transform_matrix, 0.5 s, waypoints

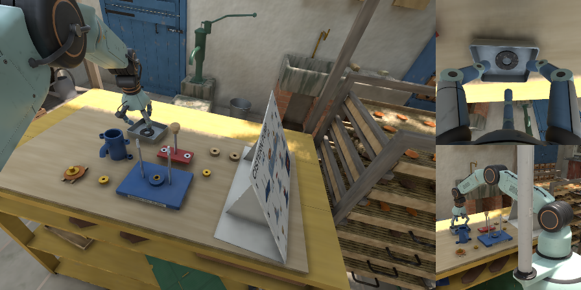R 693 179 83, 24 0 -97, 56 82 14, 70, tips 0 -43 146, 37 22 146, -37 21 146. Base. Camera 85 -206 547, 77 10 -63, 21 -97 11
matrix: -0.796 0.555 0.241 0.693 0.571 0.821 -0.003 0.179 -0.199 0.135 -0.971 0.083; gripper: 0.070; thumb: 0.000 -0.043 0.146; index: 0.037 0.022 0.146; middle: -0.037 0.021 0.146
base: 0.000 0.000 0.000

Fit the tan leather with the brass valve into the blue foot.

matrix: -0.828 0.529 0.186 0.582 0.539 0.843 -0.002 0.220 -0.158 0.099 -0.983 0.149; gripper: 0.072; thumb: 0.000 -0.044 0.146; index: 0.038 0.022 0.146; middle: -0.038 0.022 0.146
